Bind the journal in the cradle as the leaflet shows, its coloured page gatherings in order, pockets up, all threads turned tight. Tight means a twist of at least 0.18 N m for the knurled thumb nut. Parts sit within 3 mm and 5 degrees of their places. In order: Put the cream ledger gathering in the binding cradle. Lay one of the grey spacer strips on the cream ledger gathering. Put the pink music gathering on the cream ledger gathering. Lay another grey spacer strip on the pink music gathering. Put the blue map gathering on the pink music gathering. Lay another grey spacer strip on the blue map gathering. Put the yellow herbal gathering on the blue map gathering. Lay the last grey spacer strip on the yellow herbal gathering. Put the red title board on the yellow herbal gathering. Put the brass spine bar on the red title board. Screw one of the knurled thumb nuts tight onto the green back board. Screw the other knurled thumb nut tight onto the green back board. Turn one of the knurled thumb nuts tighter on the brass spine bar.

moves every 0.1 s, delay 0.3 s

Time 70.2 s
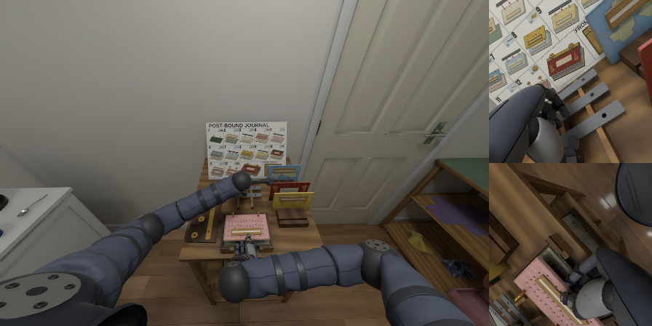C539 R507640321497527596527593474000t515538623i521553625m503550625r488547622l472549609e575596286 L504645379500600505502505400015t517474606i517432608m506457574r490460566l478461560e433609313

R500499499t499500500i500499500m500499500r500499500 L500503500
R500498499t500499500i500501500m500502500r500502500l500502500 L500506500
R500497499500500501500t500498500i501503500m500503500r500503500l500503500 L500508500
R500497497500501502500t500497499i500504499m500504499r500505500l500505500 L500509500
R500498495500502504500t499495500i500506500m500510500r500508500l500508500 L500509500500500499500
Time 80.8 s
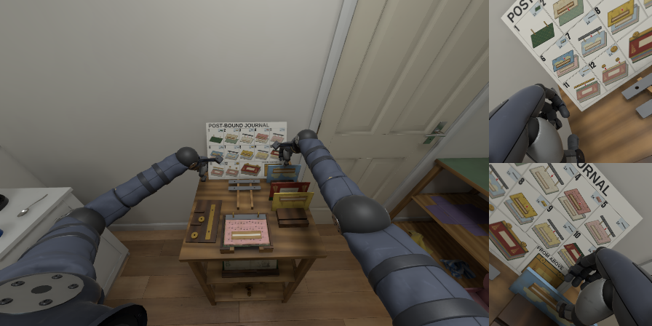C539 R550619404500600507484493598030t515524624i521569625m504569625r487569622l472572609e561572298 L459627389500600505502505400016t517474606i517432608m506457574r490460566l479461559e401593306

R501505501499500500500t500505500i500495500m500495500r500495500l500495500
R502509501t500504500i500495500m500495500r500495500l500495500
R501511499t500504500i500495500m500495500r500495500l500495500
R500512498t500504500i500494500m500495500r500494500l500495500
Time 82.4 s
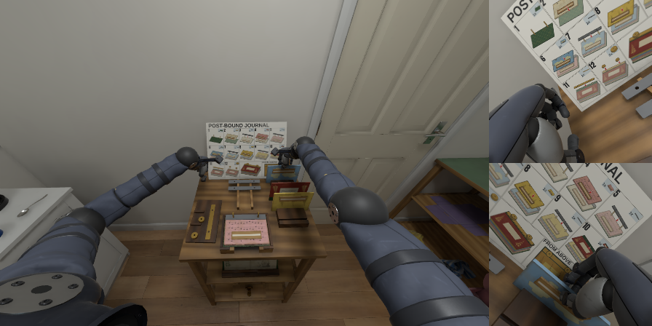C539 R550626404500600506484494599000t517539623i523554626m504552624r487550622l473551609e558566299 L459628389500600505502505400016t517474606i517432608m506457574r490460566l479461559e401593306

R502471499500499501500e508505500
R501465495499497501500e512506500
R501459491498494500500e517499500
R501453488497491500500e519487502
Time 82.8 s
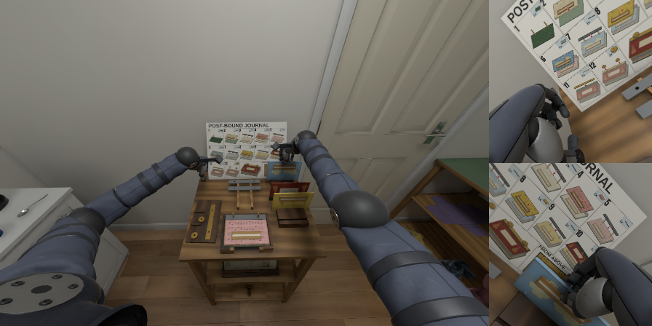C539 R550619404500600506483494598000t517540623i521554626m504552624r488548621l473549609e559568298 L459628389500600505502505400016t517474606i517432608m506457574r490460566l479461559e401593306

R500454483495488500500e519480501
R498460478494484499500e517479502
R494471470491479497500e516482499
R490484461488474495500e516485499
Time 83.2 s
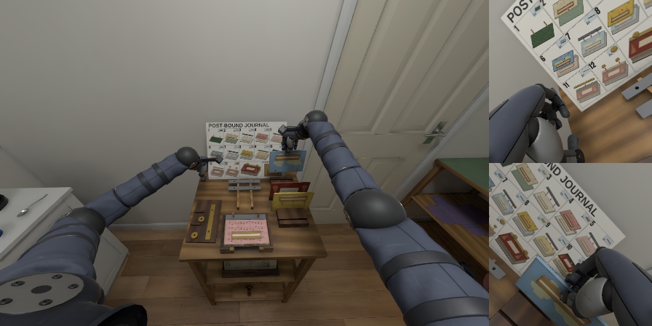C539 R550600400499600502473497596000t517540623i521554626m504551624r488548621l473549609e566568298 L459627389500600505502505400016t517474606i517432608m506457574r490460566l479461559e401593306

R487494456487470493500e514490498
R486498454486468493500e509490498
R484501456486468492500t502535480i498473487m500492496r501497498e503486500
R483502461488468490500e497484501
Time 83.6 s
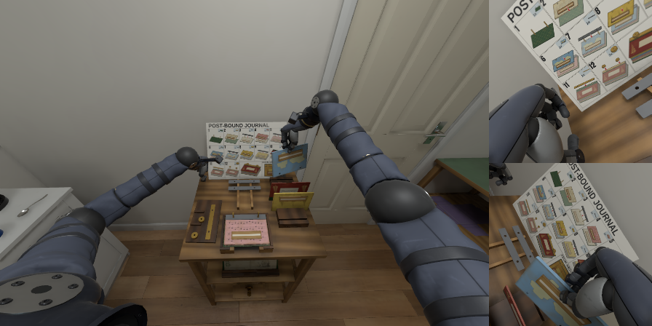C539 R547590385508599489443513581000t517540623i521554626m504551624r488548621l473549609e574561298 L459628389500600505502505400016t517474606i517432608m506457574r490460566l479461559e401593306

R483505466489468488500e489485503
R482507470491468487500e485484503 Le500501500
R482508473493469487500e486483503
R483508474495469486500e489482501
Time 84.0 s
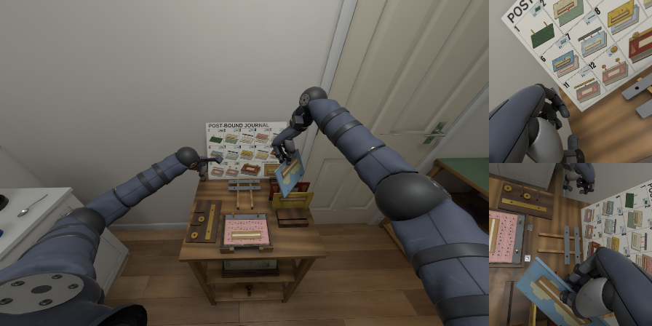C539 R540591366530593480416536541000t517540623i521554626m503551624r488549621l473549609e576557298 L459628389500600505502505400016t517474606i517432608m506457574r490460566l479461559e401593306

R482509473497468485500e490484501
R482511472498469485500e492490500
R483512473500469485500i497473486r500497499e494495500
R483512474503469485500e495501501
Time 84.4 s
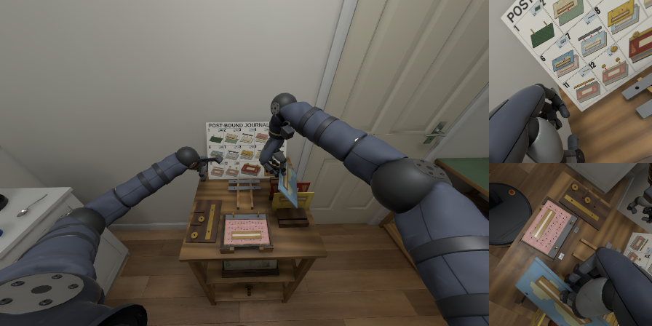C539 R534595354557582493418557495000t516540623i521554626m503552624r488549621l473549609e571549298 L459627389500600505502505400016t517474606i517432608m506457574r490460566l479461559e402593306

R483512474505469486500
R484514474506469486500
R485515474507469487500e496504501
R484516474509469488500e498511501
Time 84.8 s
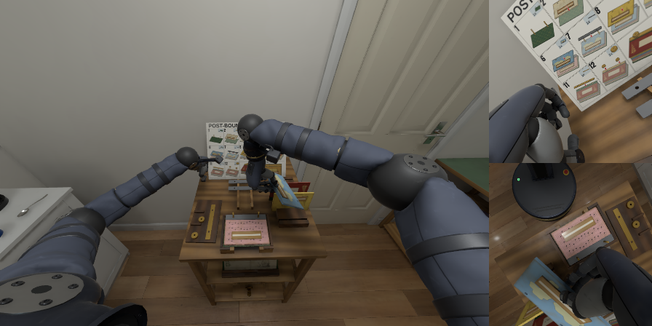C539 R527600344570566526444574462000t516540623i522554626m503552624r488549621l473549609e568547299 L459628389500600505502505400016t517474606i517432608m506457574r490460566l479461559e402593306

R485517475511469490500e501520501
R485518475512469491500e502530500 Le500500500
R484520475512469492500e502537499
R482521475514469494500e501539497
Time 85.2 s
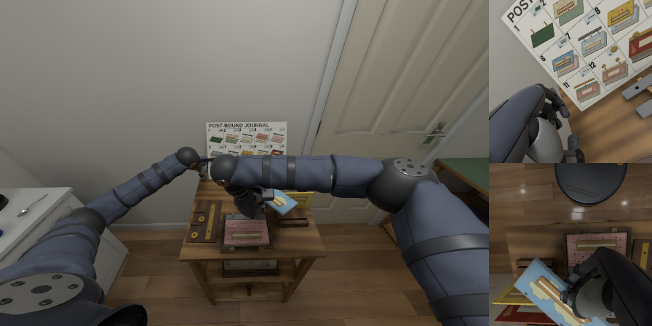C539 R519606334559547566482587455000t516540623i522554626m503552624r488549621l473549609e567549299 L459627389500600505502505400016t517474606i517432608m506457574r490460566l479461559e402593306

R483523478514471495500e503538495
R485526482512475497500e503536493
R492528488509482498500t502535480i497472485m501491495r501496498e507535491
R499530494506488499500e512536488
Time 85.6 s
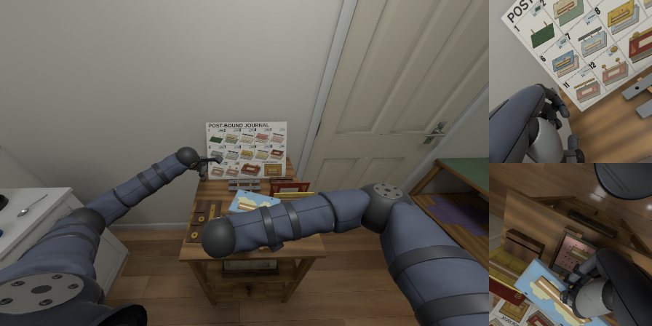C539 R510614325524526594510595471000t516540623i522554626m503552624r488549621l473549609e568564299 L459627389500600505502505400016t517474606i517432608m506457574r490460566l479461559e401593306

R503527498503493500500e513530488
R503519499501497500500e509521491
R502510500501499500500e505512494
R501504500
